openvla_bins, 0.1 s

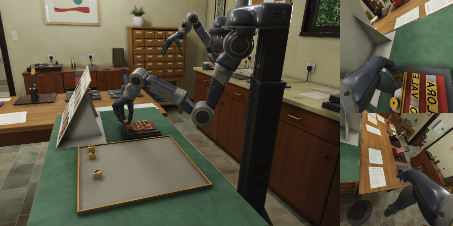R 17 -370 1519, -2 95 32, -96 -11 27, 96, tips 15 -12 123, 21 106 124, 4 106 125, -13 107 122, -28 104 102. L -203 34 1133, 4 96 28, 82 14 -56, 18, tips 15 -29 124, 24 -64 125, 6 -62 125, -10 -41 57, -21 -41 52. Base. Camera 446, 2 -95 -32

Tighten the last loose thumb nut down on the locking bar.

128 128 128 128 128 128 255 128 128 128 128 128 128 128 128 128 128 128 128 128 128 128 128 128 128 127 160 139 10 128 128 128 128 128 128 128 128 128 128 128 128 128 127 127 128 128 128
